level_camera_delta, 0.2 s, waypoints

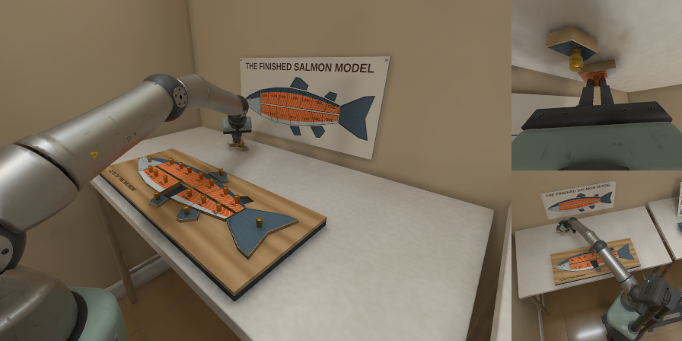R -88 317 1042, -10 70 71, -99 0 -14, 12. Base. Camera 1172, -1 42 91, 100 2 0

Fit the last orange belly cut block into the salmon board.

R501470497501499500488 B500500499
